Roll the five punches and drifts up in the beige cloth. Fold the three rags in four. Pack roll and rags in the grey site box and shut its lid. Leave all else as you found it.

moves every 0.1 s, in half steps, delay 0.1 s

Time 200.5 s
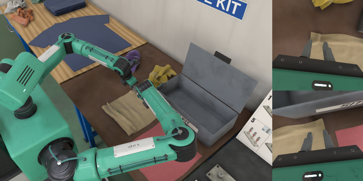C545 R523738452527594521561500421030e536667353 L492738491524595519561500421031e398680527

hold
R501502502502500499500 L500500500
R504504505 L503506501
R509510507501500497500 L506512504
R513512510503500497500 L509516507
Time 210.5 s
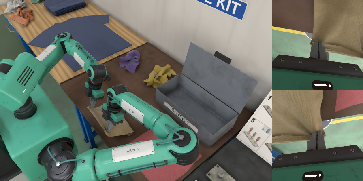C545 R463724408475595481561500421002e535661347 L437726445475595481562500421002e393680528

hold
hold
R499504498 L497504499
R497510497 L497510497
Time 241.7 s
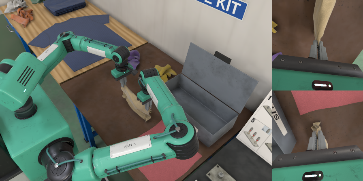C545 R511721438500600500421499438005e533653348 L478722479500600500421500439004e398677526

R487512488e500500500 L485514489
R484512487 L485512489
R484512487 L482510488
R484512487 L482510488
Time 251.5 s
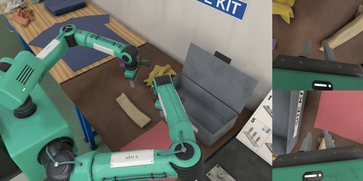C545 R531718430510599509462512408034e535656332 L493720482507600505471507405036e406664521

R498498501
hold
hold
hold
B500503500
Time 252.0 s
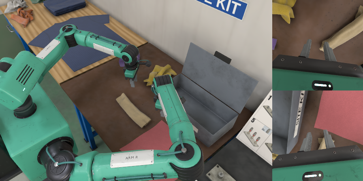C545 R532718430511599509463512408034e535656332 L494720482507600505471507405036e406664521

B500513500
B500526500
B500539500
B500549500
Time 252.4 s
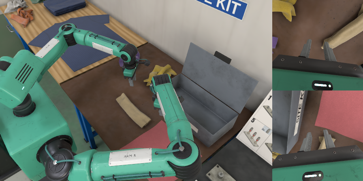C545 R529718433510599509463512408034e531656337 L491720486506600505471507405036e402664526

B500556500
B500560500
B500559500
B501555500
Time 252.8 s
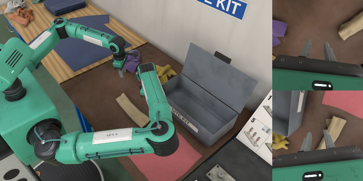C545 R513718453511599509463512408034e516656356 L475720506507600505471507405036e387664545

B501549500
B500539500
B500527500
B500514500
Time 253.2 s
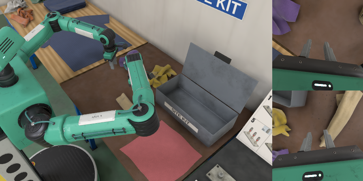C545 R499718471511599508463512408034e503656373 L461721523507600505471507405036e374664562

hold
hold
hold
hold
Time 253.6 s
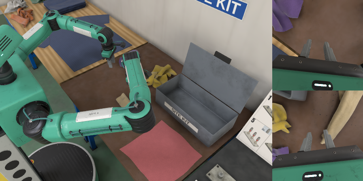C545 R497718473511599509463512408034e501656375 L459720525507600505471507405036e372664564

hold
hold
hold
hold
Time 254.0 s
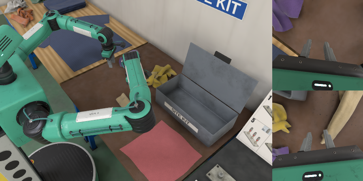C545 R497718473511599509463512408034e501656375 L459720525507600505471507405036e371664564

L506502500497502499500
L514504499497506497500
L527510498494512496500
L538514498491518495500
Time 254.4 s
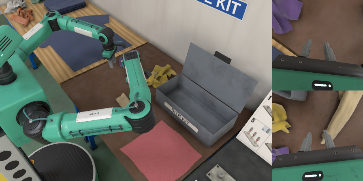C545 R497718473511599509463512408034e501656375 L462721525508600503468505406036e373666564

L549520498489522494500
L559522498487524490503
L566526498487526488500
L568526497486528486500
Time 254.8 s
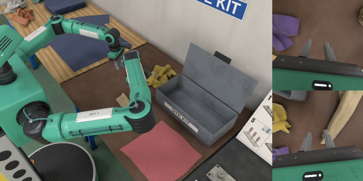C545 R497718473511599509463512408034e501656375 L472725525512599493454500411039e378671562

L569526496488528485500
L569526496488528485500e543536472
L568524497487528484500e541534469
L561522497489526483500
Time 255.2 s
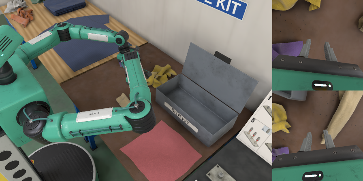C545 R497718473511599509463512408034e501656375 L490732524520596478434496425039e388681555

L553520498492522484500
L542516498493516488500
L530510499496512491500
L519506499497508493500
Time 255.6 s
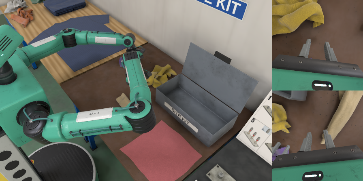C545 R497718473511599509463512408034e501656375 L500737523524592469423498436039e393687550

L508502499
hold
hold
hold
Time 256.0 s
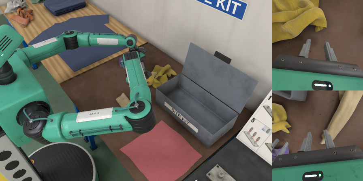C545 R497718473510599509463512408034e501656375 L503738523526591466421500439039e395688548

hold
hold
L496496501
hold
L496496500
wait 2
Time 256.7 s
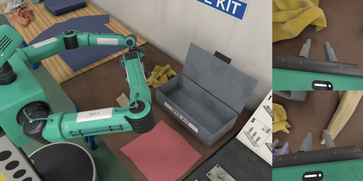C545 R497718473510599509463512408034e501656375 L503738523526591466421500438039e395688548

L499502498
L502508495
L506516489
L509520486
L509522486
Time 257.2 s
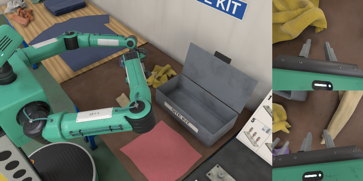C545 R497718473510599509463512408034e501656375 L504740522526591466421500438039e396689547

L509520484
L510516483
L511512485
L510508483
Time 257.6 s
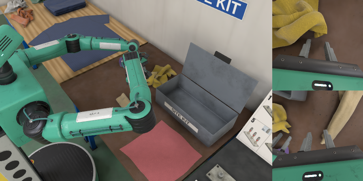C545 R497718473510599509463512408034e501656375 L507745518526591466421500438039e400692543

L510506483
L507504486
L505502490
L500500496
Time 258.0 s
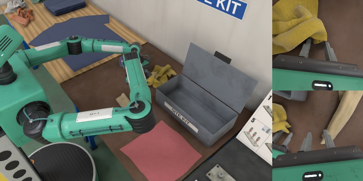C545 R497718473510599509463512408034e501656375 L510747515526591466421500438039e402693540

hold
hold
L498498501500500500496
hold
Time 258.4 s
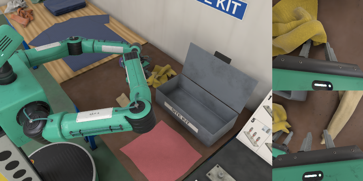C545 R497718473510599509463512408034e501656375 L510747514526591467421500438039e402693540

hold
L496496500500500500495
hold
hold
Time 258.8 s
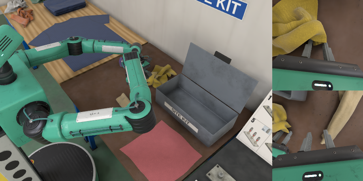C545 R497718473510599509463512408034e501656375 L510747514526591466421500438030e402693539

L497498499500500500494
hold
hold
hold
L496498501502500499492
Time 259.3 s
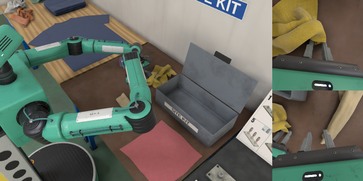C545 R497718473510599509463512408034e501656375 L510747514526591466421499438024e403693539

hold
L498498501499500498503
hold
L496498500
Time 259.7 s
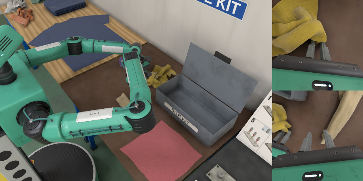C545 R497718473510599509463512408034e501656375 L510747514526591467421500438017e402693540

L496496500500500500492
hold
hold
hold
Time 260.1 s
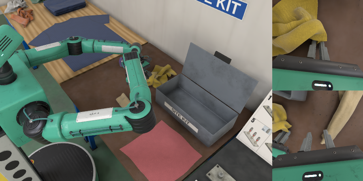C545 R497718473510599509463512408034e501656375 L510747514526591467421500438011e402693540

L497498499500500500495
L497498499500500500495
hold
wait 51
L488486503503500501500e501484504
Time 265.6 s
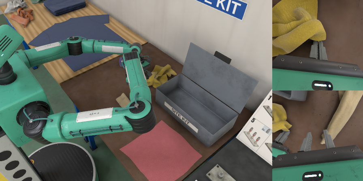C545 R497718473510599509463512408034e501656375 L510747514526591467421500438003e402693540

L481476505506500504500e497478508
L471468507509500507500e494476511
L464466506510500509500e491470514
L459468505510500509500e487476516
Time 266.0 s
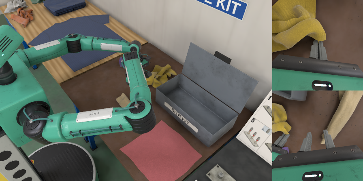C545 R497718473510599509463512408034e501656375 L506742515523593472421500438003e400687544

L454474503510500509500e486476518
L446480500513500510500e478478521
L439480498513500512500e479476523
L436480495513500512500
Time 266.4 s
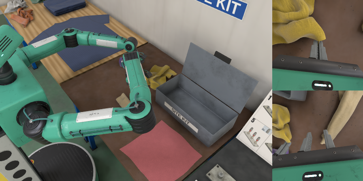C545 R497718473510599509463512408034e501656375 L497738516517596479421500438003e396683548

L436484495513500510500
L443482497512500508500
L447488497510500509500
L460492496507502508500
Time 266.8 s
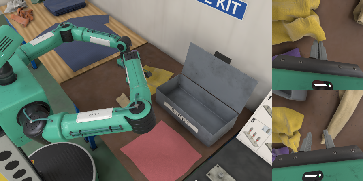C545 R497718473510599509463512408034e501656375 L484734516510599489421501438003e390677553

L473494498504500505500
L487496499501500504500
hold
hold
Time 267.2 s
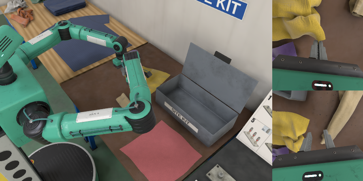C545 R497718473510599509463512408034e501656375 L478733515505600493421500438003e388675555

hold
R500504504500498500500
R503512507498496501500
R508522514496492501500 L497498499
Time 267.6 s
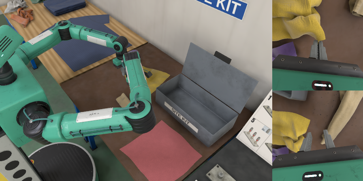C545 R498719474510599508464511407034e501657376 L478733515505600493421500439003e388675555

R512530519495488504497
R516538524493486505500
R517542528493484505500
R515544528494484507500
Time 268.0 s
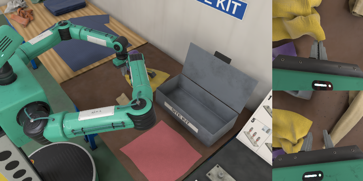C545 R501727478506600505472506404031e502660381 L478733515505600493421500439003e388675555

R515542528496484506496
R517538526495484504500
R514532520497486503500
R508524514499490503500
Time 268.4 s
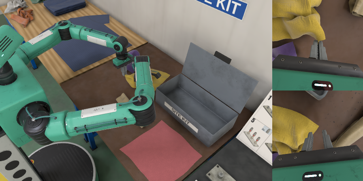C545 R505736484501600501484501401027e502666390 L478733515505600493421500439003e388675555

R504514509498494501500
R500506506
hold
hold
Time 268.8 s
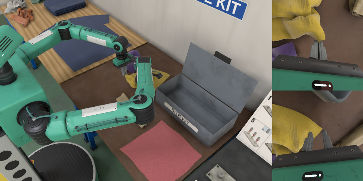C545 R507739486500600500488500401027e502669394 L478733515505600493421500439003e388675555

hold
R499504498e499500509
R499512498e500502504
R498518501
R498524501
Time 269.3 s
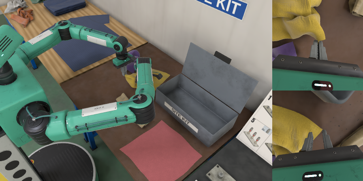C545 R507741486500600500488500401027e502669394 L478733515505600493421500439003e388675555

R500522500
R500516500
hold
hold
